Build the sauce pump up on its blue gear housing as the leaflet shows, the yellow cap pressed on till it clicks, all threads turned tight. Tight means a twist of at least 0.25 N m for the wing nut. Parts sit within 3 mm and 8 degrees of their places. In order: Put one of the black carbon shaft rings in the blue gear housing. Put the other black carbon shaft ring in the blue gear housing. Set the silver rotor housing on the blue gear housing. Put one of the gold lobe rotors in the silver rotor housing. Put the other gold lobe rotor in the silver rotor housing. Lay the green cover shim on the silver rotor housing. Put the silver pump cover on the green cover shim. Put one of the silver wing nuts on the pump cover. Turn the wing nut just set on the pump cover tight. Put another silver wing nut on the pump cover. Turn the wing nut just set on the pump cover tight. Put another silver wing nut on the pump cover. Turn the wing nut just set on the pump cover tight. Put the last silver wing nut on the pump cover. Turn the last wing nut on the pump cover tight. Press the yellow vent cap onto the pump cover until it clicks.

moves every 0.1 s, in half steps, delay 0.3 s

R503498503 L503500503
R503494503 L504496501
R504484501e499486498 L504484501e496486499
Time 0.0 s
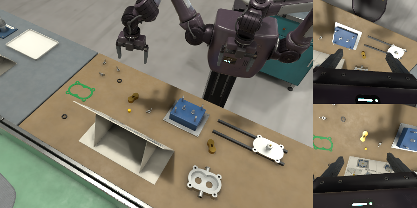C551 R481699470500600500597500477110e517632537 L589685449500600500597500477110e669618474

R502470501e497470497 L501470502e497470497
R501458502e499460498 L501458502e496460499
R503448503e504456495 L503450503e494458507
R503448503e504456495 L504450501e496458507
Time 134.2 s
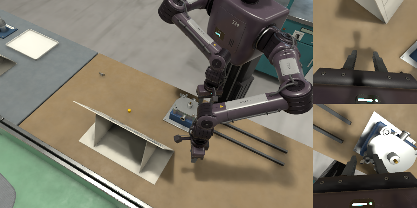C551 R571746449500600500401500485043e520644492 L551754378500600501504499600040e617649382

R548500484502486499500
R536498458501486498500
R512498449498488499500
R485498455498488499500
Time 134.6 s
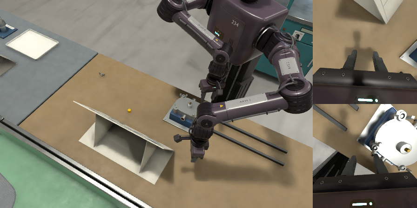C551 R578746453500600500403500477043e525644489 L551753379500600500504500600040e617649382

R463500475498486499500
R449500498498486499500
R449500526500486500500
R462498550500488500500
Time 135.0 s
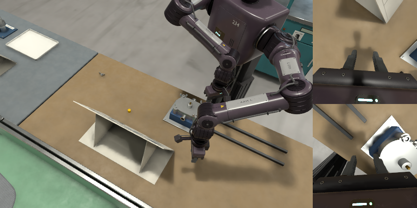C551 R578746443500600500406500466043e527644487 L552754378500600501504499600040e617649382

R484498560499488502500
R511500557499488502500
R536500537500486500500
R551500512502486501500
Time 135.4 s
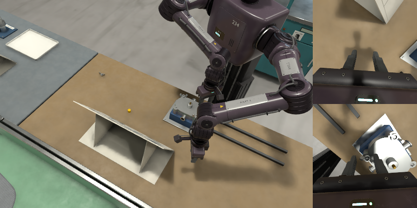C551 R570746450500600500410500457043e520641493 L551754378500600501504499600040e617649382

R551498487502486501500
R541498464501488498500
R519498453499488498500
R490500454498486499500
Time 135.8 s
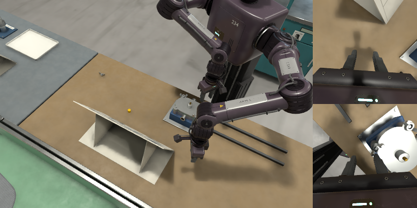C551 R577746454499600500414500449043e525641489 L551754379500600500504500600040e617649382

R464500472498486499500
R449498496498486499500
R449498521498488499500
R463500546500488500500e469482529
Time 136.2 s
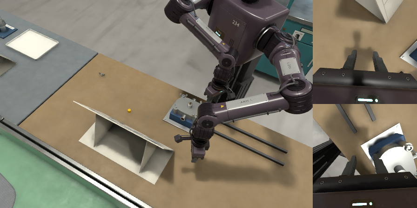C551 R577746445500600500420500440043e528641487 L552754378500600501504499600040e617649382

R480502536500490500500
R493504502
R504508478
R506510477
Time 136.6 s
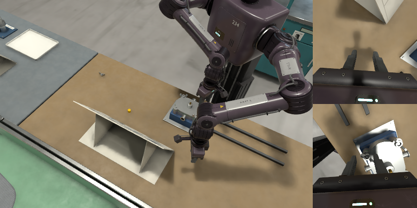C551 R569746450500600500426500433043e522638493 L551754378500600501504499600040e617649382

R504508486
hold
hold
hold
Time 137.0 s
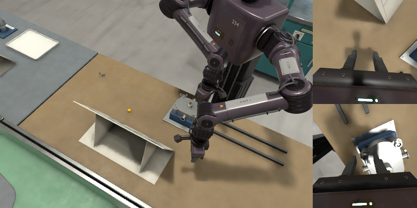C551 R569748445500600500426500433043e524640490 L552754378500600501504499600040e617649382

hold
R501498504500488500500
R501498504499478502500
R500500506499476502500
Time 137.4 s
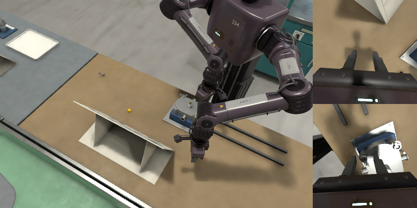C551 R569748446501600500426500433043e524640490 L551753379500600500504500600040e617649382

R502500509500478500500
R502498507500486500500
hold
hold
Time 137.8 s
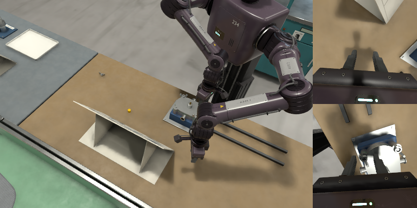C551 R569749446500600500437500423043e525638490 L552754378500600501504499600040e617649382

R499498502500500500460
R499500502500500500460
R499500502500500500460
R501498502500500500461
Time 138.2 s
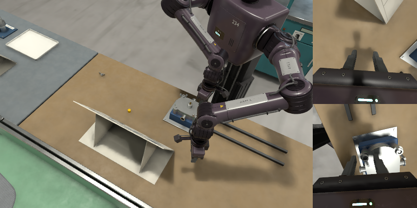C551 R569748447500600500440500420043e525638490 L552754378500600501504499600040e617649382

hold
hold
R501498502498506499500
R501498502498540499500
